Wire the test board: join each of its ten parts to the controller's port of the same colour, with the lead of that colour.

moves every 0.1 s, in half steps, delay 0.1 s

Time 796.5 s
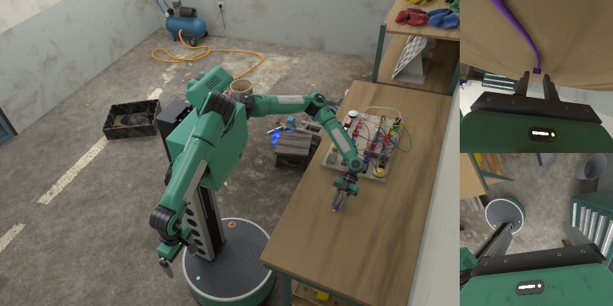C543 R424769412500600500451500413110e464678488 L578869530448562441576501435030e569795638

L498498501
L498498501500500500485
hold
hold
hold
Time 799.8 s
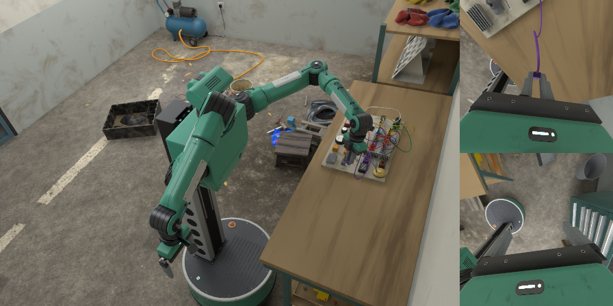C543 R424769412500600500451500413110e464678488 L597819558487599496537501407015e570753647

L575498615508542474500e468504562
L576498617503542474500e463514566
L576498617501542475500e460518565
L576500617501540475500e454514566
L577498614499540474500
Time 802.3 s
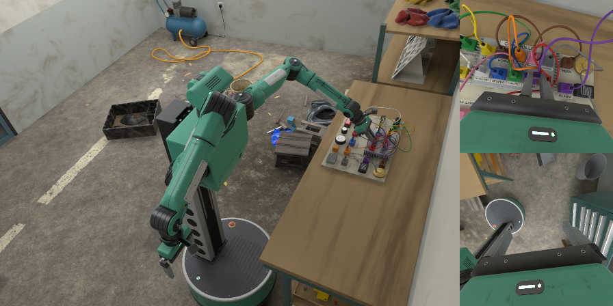C543 R425769412500600500451500413110e465678488 L645851619555578470452501413015e544767683

L502500523
L504498527
L502496519
hold
L494496487
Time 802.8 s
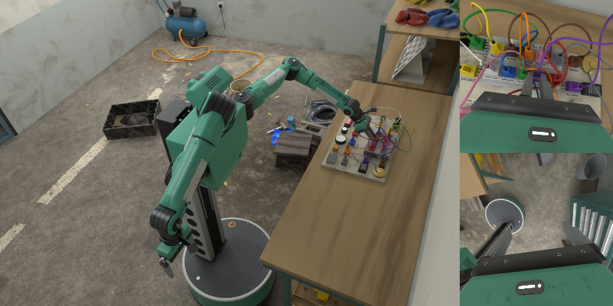C543 R424769412500600500451500413110e465678488 L646851624555578470451501413015e543768684

L491496477
L493498481
L497500493
L497506499
L498512501
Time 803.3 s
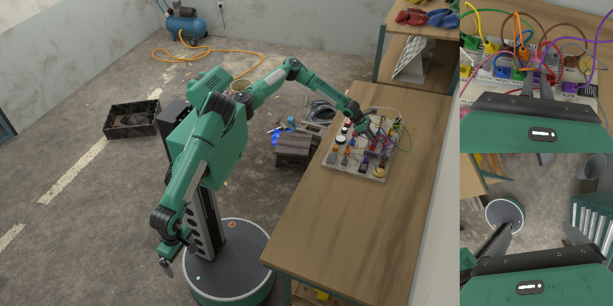C543 R424769412500600500451500413110e465678488 L645851621555578470452501413015e544768683

hold
hold
hold
hold
L496502502
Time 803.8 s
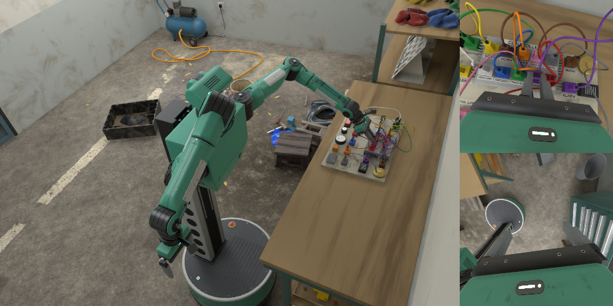C543 R424769412500600500451500413110e465678488 L645851621556577470452501413015e544768683

L496496502
L497494504
hold
L496494502
L496498502
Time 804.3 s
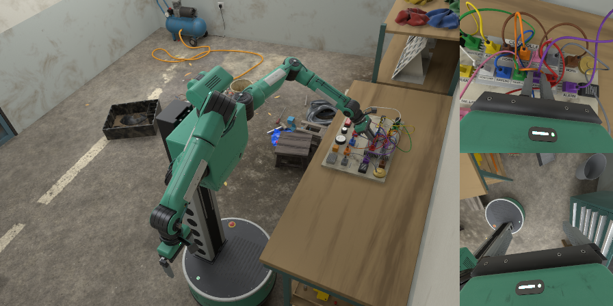C543 R424769412500600500451500413110e465678488 L645851622555578470452501413015e544768684

L497506499
L497512499
L497510499
hold
hold
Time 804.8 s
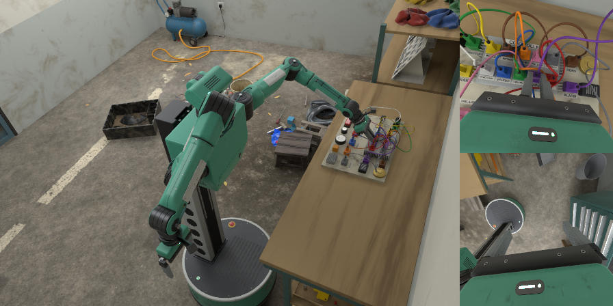C543 R424769412500600500451500413110e465678488 L645852622556577470452501412015e544768683

L497500499
L497488499
L495478498
L491472500
L482472504
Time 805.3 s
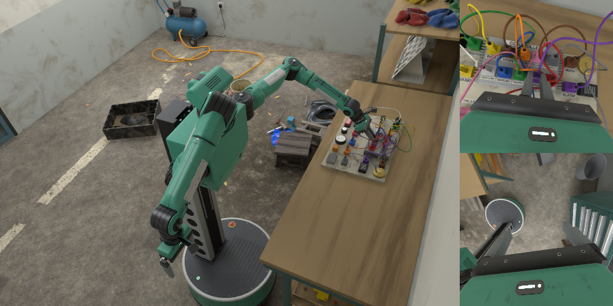C543 R425769412500600500451500413110e465678488 L645849622555578470452501412015e543768684

L478476506
L485486505
L494494501
hold
hold
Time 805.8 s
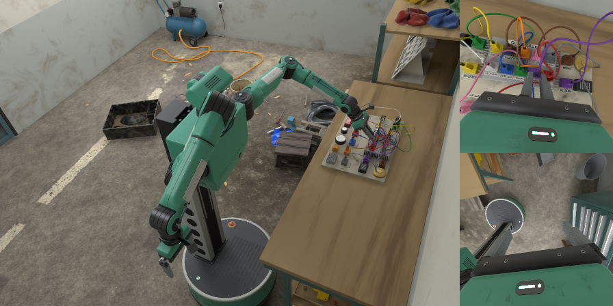C543 R424769412500600500451500413110e465678488 L642846623555578470452501413015e540767687

hold
L515506484
L531514472
L526520475
L506520490e521498483
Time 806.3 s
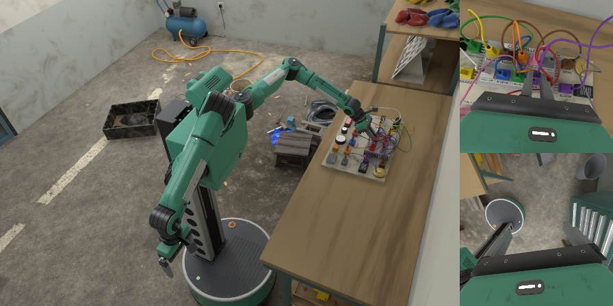C543 R424769412500600500451500413110e465678488 L646848619555578470451501413015e544768684

L493512508
L487500515
L481498525
L482498527
L486498518
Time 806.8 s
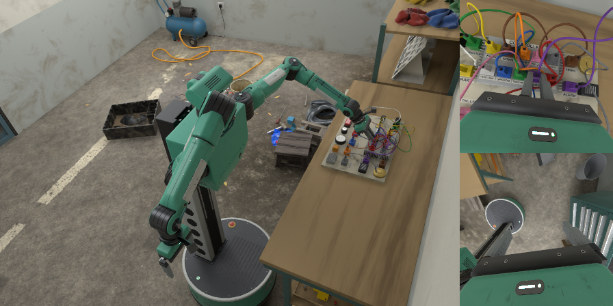C543 R424769412500600500451500413110e464678488 L645851623555578470452501412015e544767684

L495498503
L504498489
L508498480
L506496484
L501498493
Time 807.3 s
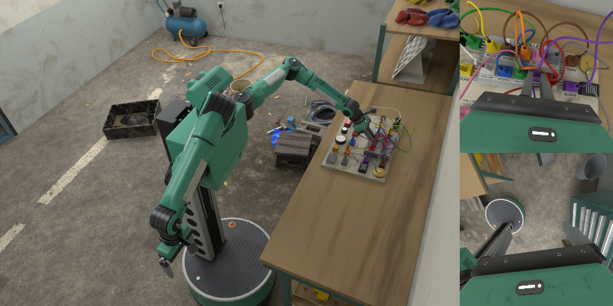C543 R424769412500600500451500413110e465678488 L645851622555578470451501413015e544767684

L498504501
L496512502
hold
hold
hold
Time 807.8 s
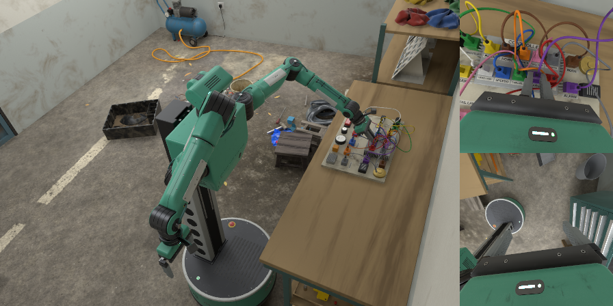C543 R424769412500600500451500413110e465678488 L645852621556577470452501413015e544768683

L496510500
L496516500
L496524500
L496530500
hold
hold
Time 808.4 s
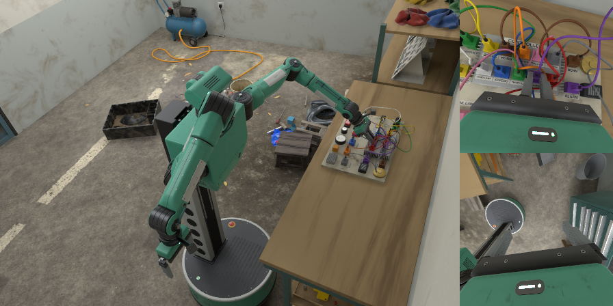C543 R424769412500600500451500413110e465678488 L645854621557577470452501412015e545768683

L496510502
L496498502503500505510
L496496500502500504509
L496496500
hold
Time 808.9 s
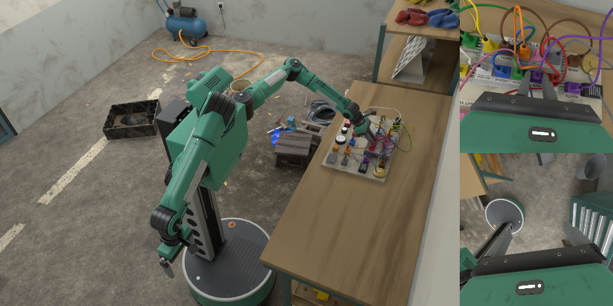C543 R425769412500600500451500413110e465678488 L646854621555578470452501412025e545768683

hold
L496494500
L496494500
L488486503
L482472509
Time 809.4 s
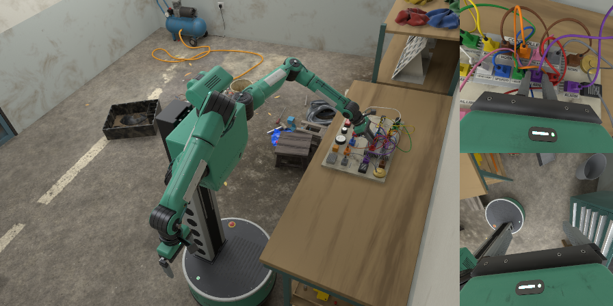C543 R424769412500600500451500413110e465678488 L645854622555578470452501412024e544768683

L475448512
L472424511501502502500
L477398509505500511500
L485382505512500521507
L483372497516500530500
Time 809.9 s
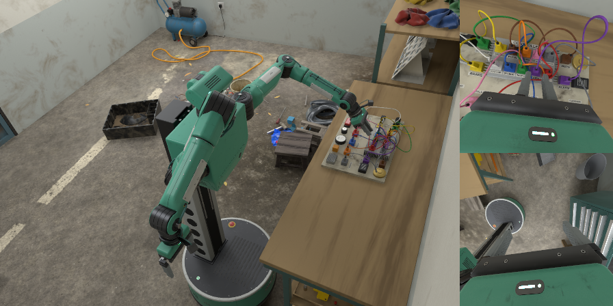C543 R424769412500600500451500413110e464678488 L640838625553580471452500412024e536766690

L471376490519500535529
L440398480516500530500
L409424472511500519538
L387446468505500511500
L387460468503500507500
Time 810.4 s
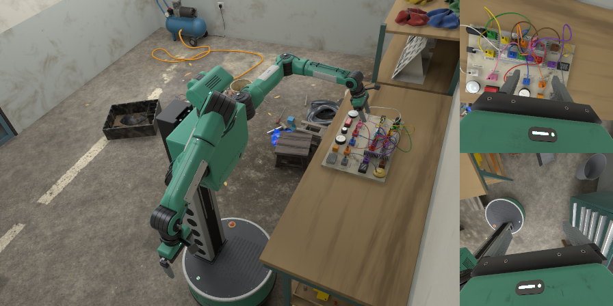C543 R425769412500600500451500413110e465678488 L628810621532593483452501412079e537763689

L425478478
hold
hold
L499500498
hold
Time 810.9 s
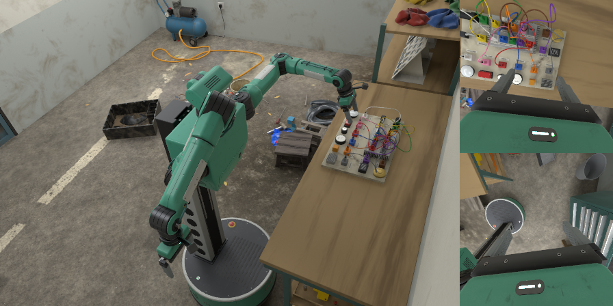C543 R424769412500600500451500413110e465678488 L613805617529594485452501412090e533764692

hold
L493496499
hold
hold
L497498499
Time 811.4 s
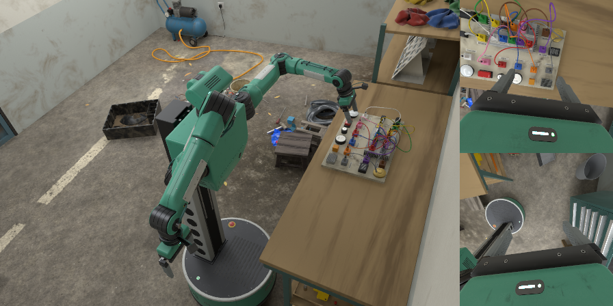C543 R424769412500600500451500413110e465678488 L613805617529594485452501412090e532764692

hold
hold
hold
hold
hold
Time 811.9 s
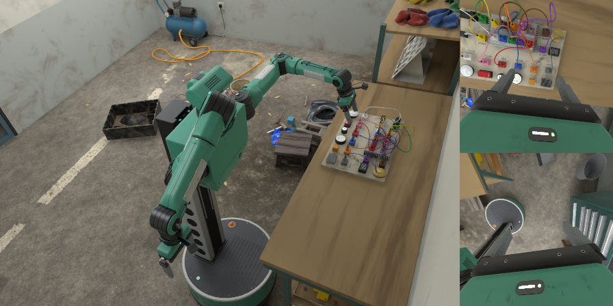C543 R424769412500600500451500413110e465678488 L613805617529594485452500412090e532764692

hold
hold
hold
hold
hold
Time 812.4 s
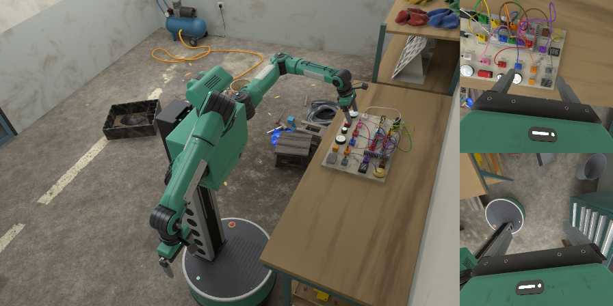C543 R424769412500600500451500413110e465678488 L613805617529594485452500412090e532764692

done
